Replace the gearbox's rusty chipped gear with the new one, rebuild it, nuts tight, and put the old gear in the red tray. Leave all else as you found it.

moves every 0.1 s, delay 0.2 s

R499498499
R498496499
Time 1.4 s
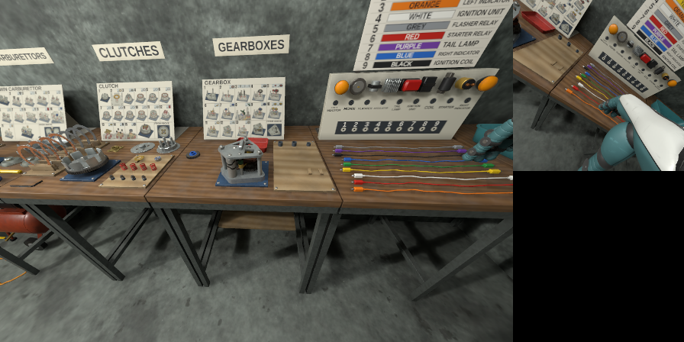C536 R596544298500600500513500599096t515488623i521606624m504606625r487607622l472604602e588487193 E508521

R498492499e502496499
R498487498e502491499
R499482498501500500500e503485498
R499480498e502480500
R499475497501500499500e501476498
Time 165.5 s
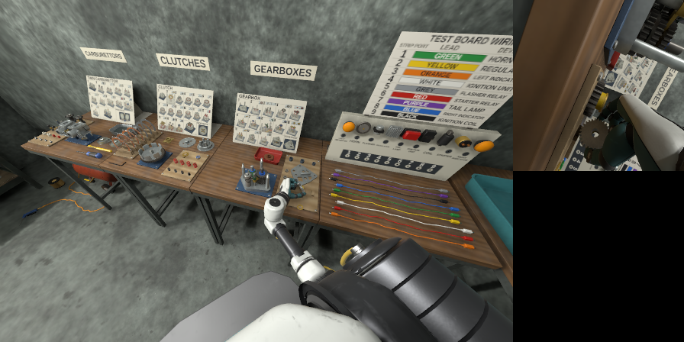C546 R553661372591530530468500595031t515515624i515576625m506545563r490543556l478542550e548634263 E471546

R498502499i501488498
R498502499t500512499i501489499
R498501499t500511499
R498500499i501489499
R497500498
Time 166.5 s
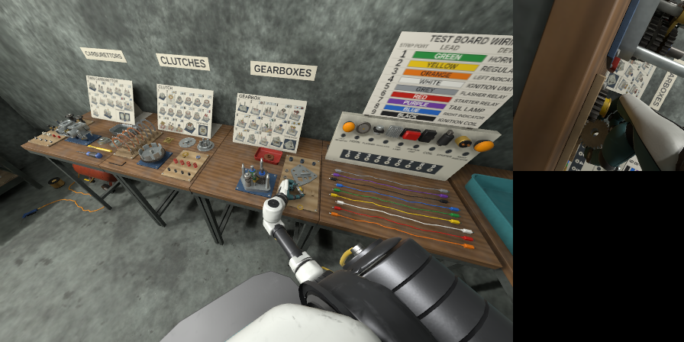C546 R551663372589534530468500595031t515515624i515577626m506545563r490543556l478542550e547634263 E471546

R496500498497500508500
R497500499498500506500
hold
hold
hold
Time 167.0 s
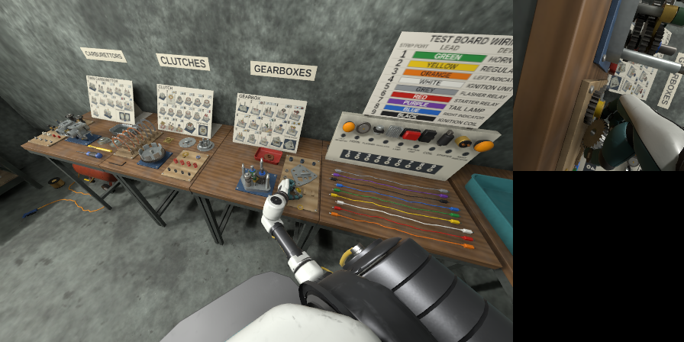C546 R549664371585544528468500595031t515515624i515577626m506545563r490543556l478542550e547634262 E471546

R499499499499500504500
R498500499498500507500
R498501499497500508500
R498502499497500508500
R498501499497500508500
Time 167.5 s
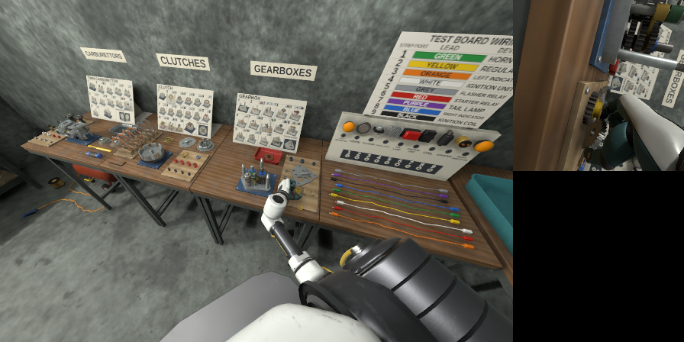C546 R549665371581553527468500595031t515515624i515577626m506545563r490543556l478542550e547634262 E471546

R498500499498500507500
R499500499498500505500
R499499499499500503500
R499498499499500502500
hold
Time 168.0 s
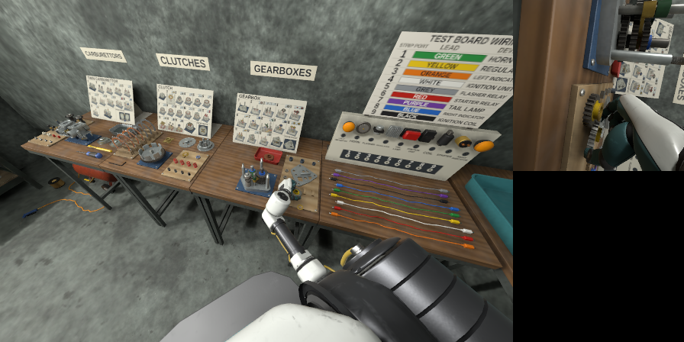C546 R548666371575561525468500595031t515515624i515577626m506545563r490543556l478542550e549634262 E471546

hold
R499499500
hold
hold
hold
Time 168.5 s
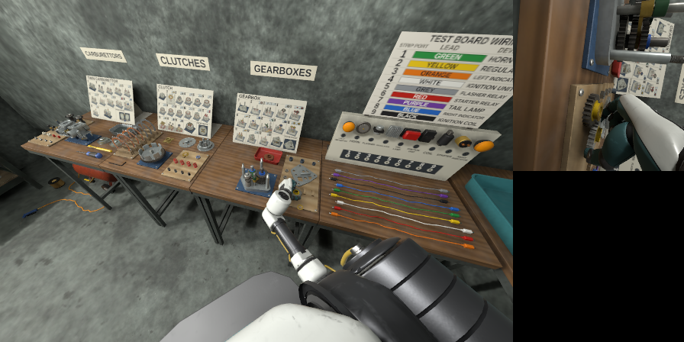C546 R548666371575562525468500595032t515515624i515577626m506545563r490543556l478542550e549634263 E471546

Rt500507499i501492499
R499497499t500502500i500497500
Rt500499500i500501500
R499496499t500497500i500503500
R500492500499500503500t500495500i500505500
R500489500498500507500t500492500i500509500m500499505r500498504l500499504
R500487500497500509500t500496500i500506500m500498507l500499503
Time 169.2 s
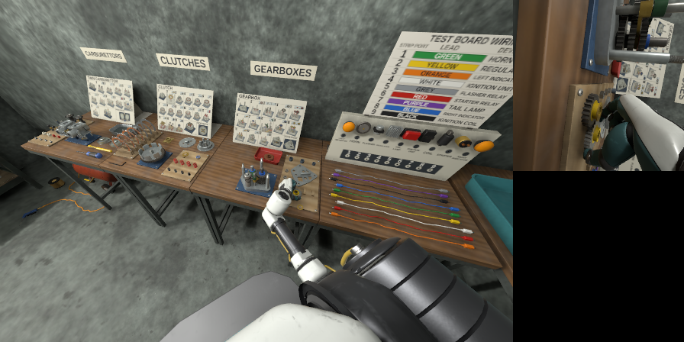C546 R548666370575562525468500595035t515512625i515579626m506545563r490543556l478542550e550634263 E471546

R501488500497500509500t500499500i500503499m500498507r500498507l501498506
R501490500497500510500m500500506l500499503
R501493500496500512500m500500505r500500504
R501494500495500514500r500500502l500500502
R502494500495500516500r500500502
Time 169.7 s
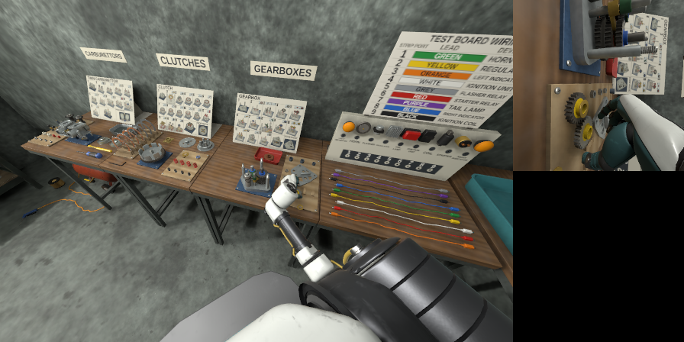C546 R548661371561576521468500595042t515508625i515586625m506543572r490541563l478540556e556632265 E471546

R502494500494500517500r500500502
R502494500494500517500l501500502
R502494501494500517500
R502495501494500517500
R503495500494500518500
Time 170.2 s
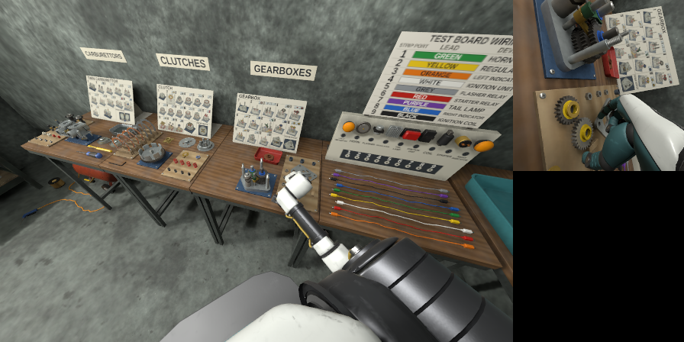C546 R548660371539591513468500595042t515508625i515586625m506543574r490541565l479540559e573625271 E471546

R503495500494501518500
R502495500494500516500
R501496500495500514500
R501496500497500511500
R501497500498500508500
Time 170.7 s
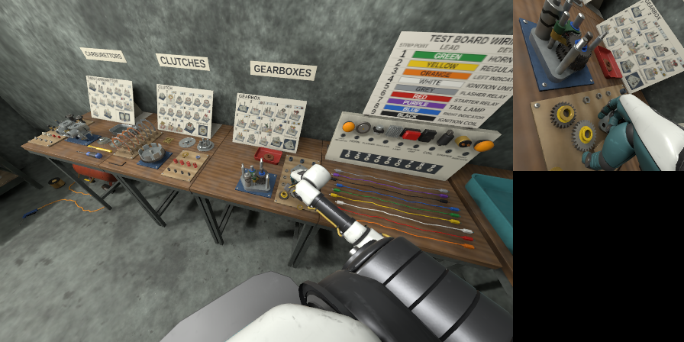C546 R549658371510599503468500595042t515508625i515586625m506543574r490541566l479540559e591611276 E471546

R499498500498500504500
R499498500
hold
hold
hold
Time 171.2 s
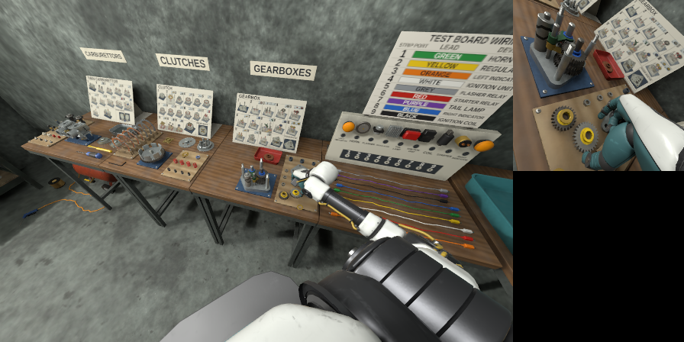C546 R549658370501600499468501595042t515508625i515586625m506543574r490541566l479540559e596606277 E471546

hold
hold
R498500500
hold
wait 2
Ri500501500m500500501
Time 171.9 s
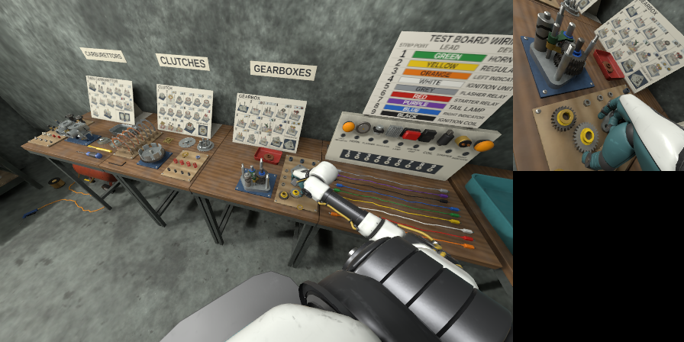C546 R549658371501600500468501595042t515508625i515586625m506543574r490541566l479540559e595607277 E471546

Rt500495500i502506501m499501512
Rt500488500i505511501m498515535
Rt500483499i506517499m499537547
Rt500484498i506511499m501558538
Ri504509498m502544518
Rm502529502
Rm500512499
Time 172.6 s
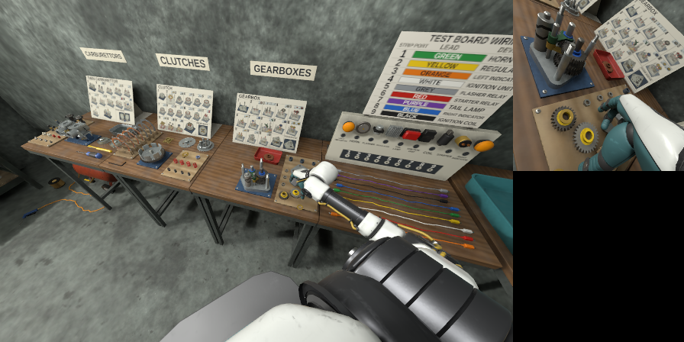C546 R549658371501600499468501595090t515490624i522603625m505587626r490541566l479540559e595607277 E471546

Rm500507499
hold
hold
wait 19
R499501499t500516501i500485501m500489500
R500504499501500500500t500517501i500484501m500488500
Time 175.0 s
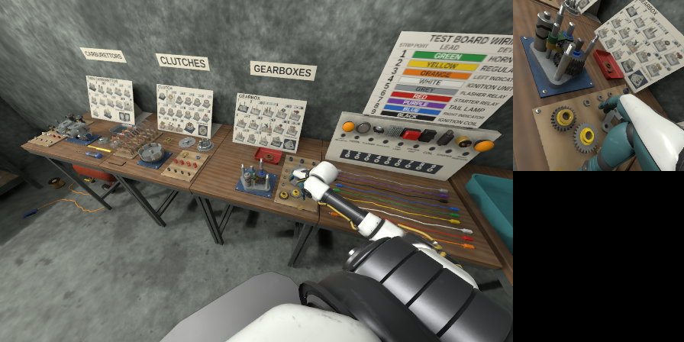C546 R549658371501600499468501595096t515487623i523606624m506606625r490541566l479540559e595607277 E471546

R500506499t500515501i500486501m500488500
R500507500m500488500
R499507500t500505500i500495500m500495500
R499506500500500500500m500495500
R499506499m500497500
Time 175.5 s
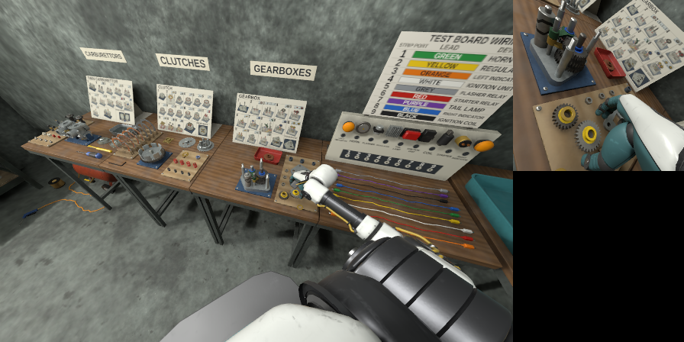C546 R549662371500600500468500595068t515506624i523588626m506589625r490541566l479540559e593609276 E471546

R499507499t500505500m500496500
R499507500t499500500m500498500
R499505500
R499504500t500498500
R499503500
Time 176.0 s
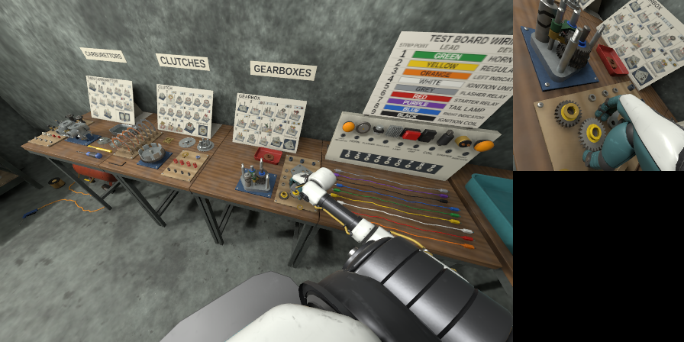C546 R549665371500600500468500595062t515509624i523586625m506585625r490541566l479540559e591612275 E471546

hold
hold
Rt500506500i501495500m500495500
hold
Ri500495500
Rt500505500i500495500m500495500
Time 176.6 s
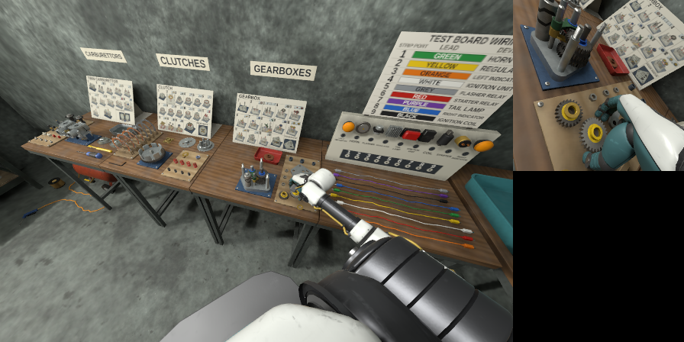C546 R549666371500600501468500595060t515509624i524584625m506584625r490541566l479540559e590613275 E471546

Rt500505500i500495500m500495500
Rt500505500i500495500
Rt500505500i500495500m500495500
Ri500495500m500501500
Rt501500500i500495500
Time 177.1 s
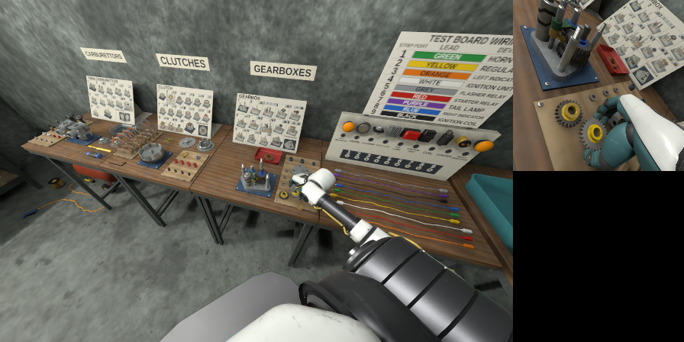C546 R549666371500600501468500595050t515512624i524577626m506578625r490541566l479540559e590613275 E471546

Ri500498500
Rt501511499i499495499m500494499r500500499l500500499
Rt502523497i498490499m500489498r500500497l500500497
Rt502531493i498486497m500485496
Rr500500497
R499497499t502530493i499484497m500485496r500500497l501501498
R499489499l501501498
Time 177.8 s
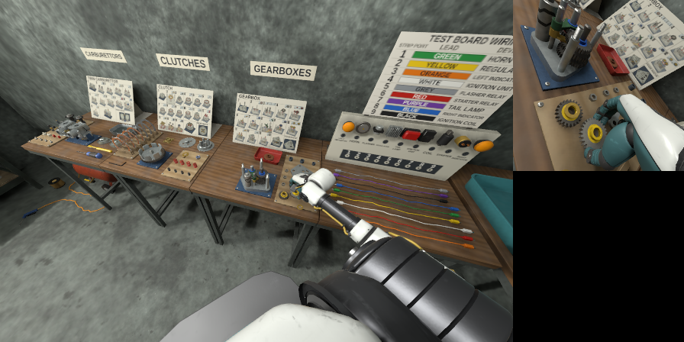C546 R549666371500600500468500595045t515516624i524576625m506575625r490541562l479540556e590612275 E471546

R499482500r500500497l501501498
R499480500l500500498
R499484499r500501497l500500498
hold
Rr500501498l500501498
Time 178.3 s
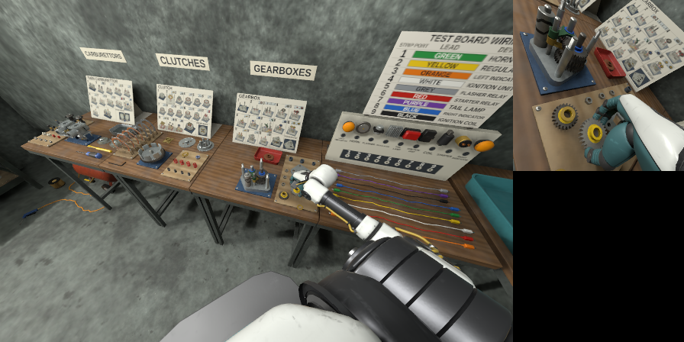C546 R549660370500600500468500595045t514515624i525575625m506575625r490541559l479541553e594607276 E471546

R498498500
Rt503530493r500501498
R498496500
R497488500
R494478501
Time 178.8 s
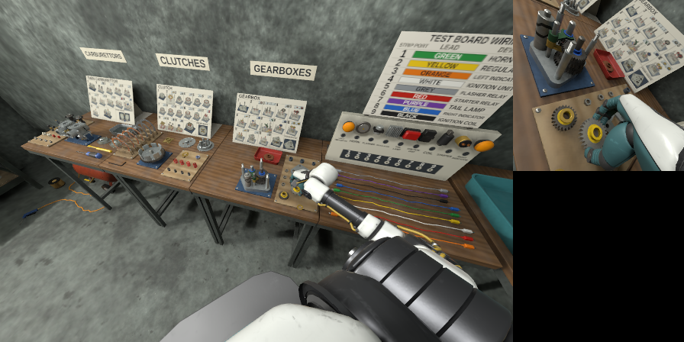C546 R549658371500600500468500595045t515515624i525575625m506575625r490542556l478542551e595607276 E471546

R490466502
R487457503
R483452505
R479454506500499500500
R472464511500496500500
